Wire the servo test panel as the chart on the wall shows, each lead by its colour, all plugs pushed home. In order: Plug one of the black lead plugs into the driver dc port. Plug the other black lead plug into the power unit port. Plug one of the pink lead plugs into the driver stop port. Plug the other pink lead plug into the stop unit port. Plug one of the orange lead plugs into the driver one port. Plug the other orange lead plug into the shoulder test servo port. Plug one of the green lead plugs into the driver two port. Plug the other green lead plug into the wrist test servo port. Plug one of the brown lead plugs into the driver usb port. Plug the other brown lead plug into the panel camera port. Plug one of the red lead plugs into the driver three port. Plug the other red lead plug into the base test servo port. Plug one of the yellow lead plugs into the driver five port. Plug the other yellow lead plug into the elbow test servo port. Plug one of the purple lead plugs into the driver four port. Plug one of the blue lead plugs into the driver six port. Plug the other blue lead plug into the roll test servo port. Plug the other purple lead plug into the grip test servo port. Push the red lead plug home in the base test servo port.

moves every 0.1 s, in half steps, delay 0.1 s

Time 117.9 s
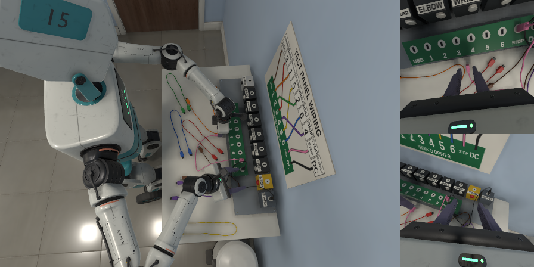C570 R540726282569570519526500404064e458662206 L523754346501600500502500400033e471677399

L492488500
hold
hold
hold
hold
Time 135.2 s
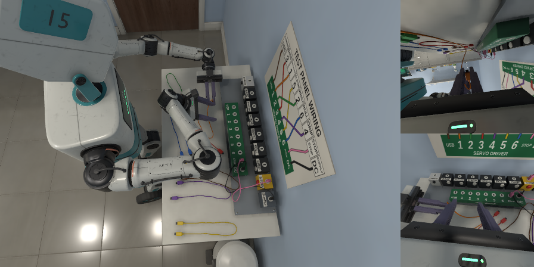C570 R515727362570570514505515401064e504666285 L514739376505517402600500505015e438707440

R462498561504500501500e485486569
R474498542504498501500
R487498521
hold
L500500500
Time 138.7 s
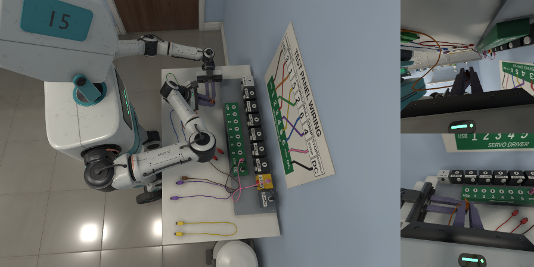C570 R516735376570570516505517402011e500669300 L514739376505517402600500505015e438708440

hold
hold
hold
L500500500500500500518
hold
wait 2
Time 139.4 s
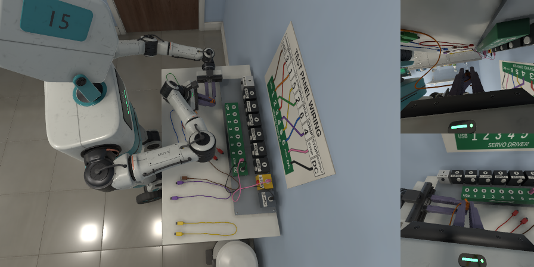C570 R516735376570570515505517402011e500669300 L514739376505517402600500505029e438708440

L500500506
L498498518
R502500501 L498494533501500498532
R504500499 L493492550507502492500
R517502493498500499500 L488492557514506481500
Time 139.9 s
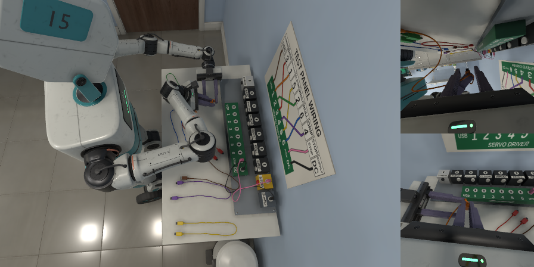C570 R516735376570570515505517402011e500669300 L514738379505518402600499505054e438707441

R536508486494500498500 L481496547525510468500
R552516481490500499500 L477500535533514456500
R561524479487500500500 L472502529539520449500
R562532484485500500500 L473502527541524448500
R550538493485498500500 L473502527541528450500
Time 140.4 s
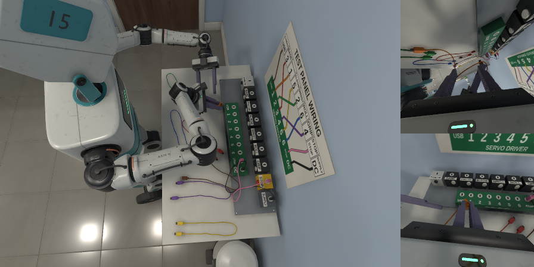C570 R527738372570570510505510401011e501669297 L508737391504540409594467490065e431700451

R538536499488498498500 L470502528540534454500
R525526500492500500500 L470502528539538456500
R515514498496500501500 L472500529540540458500
R504506499 L472500529539542462500
R500502500 L472500529539544464500
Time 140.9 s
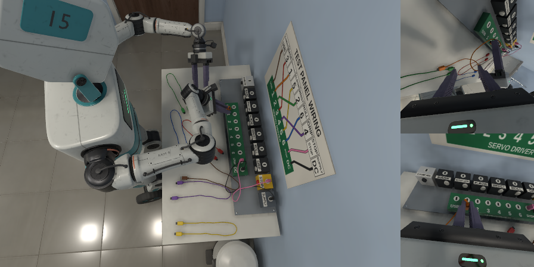C570 R537746371571571504505500400011e500672299 L500738399503571430562443446065e424692459

Re499496502 L471500531539548468500
L471498531540550473500
L471498531539552476500
L471498531539554481500
R500500500 L471496533539556483500
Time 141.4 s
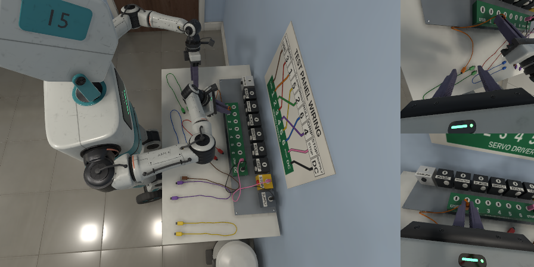C570 R537746371571571504505500400011e500672300 L493738407502591460511460409065e422685462

L471494531538558487500
L471494531536556492500
L477494526533548496500
L483496520523534499500
L490498512515522500500
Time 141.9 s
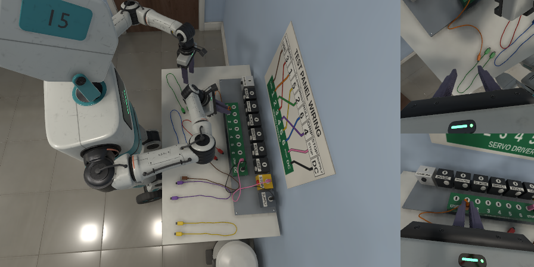C570 R537747371570571504505500400011e500672299 L485736416501600493459494409065e424680463

hold
L499500502
hold
hold
R513502500
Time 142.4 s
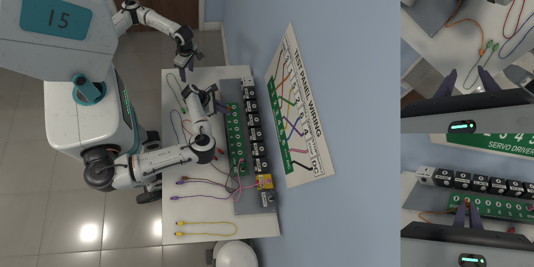C570 R537746371570571504505500400011e500672299 L484736417500600500451500413065e425680463

R525502501
R537504501
R543506503
R535508502
R521508500
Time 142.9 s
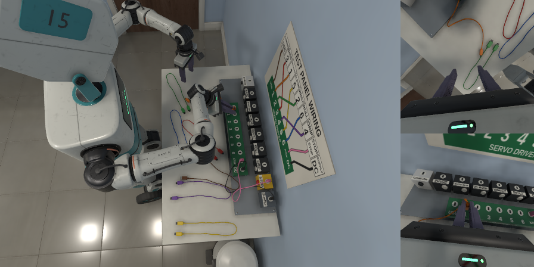C570 R544747371570571503505500400011e500672299 L484736417500600500451500413065e425680463

R511510499
R504510501
R499510502
R500510500
R500510500
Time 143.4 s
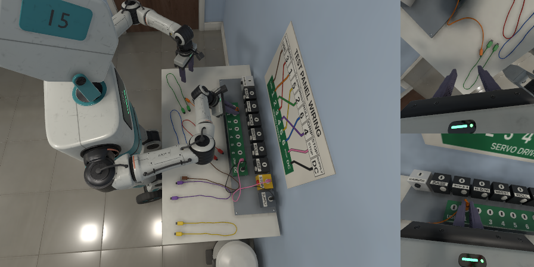C570 R547750372570571504505500400011e500674300 L484736417500600500451500413065e425680463

R500512500
R500516500
R498520499
R498528499
R496528499
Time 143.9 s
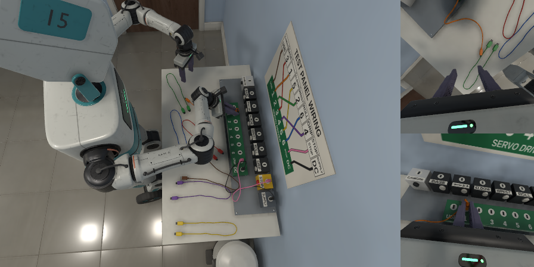C570 R547752372571570504505500400011e499676300 L484736417500600500451500413065e425680463

R496522499
hold
hold
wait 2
R498514499
R498506499
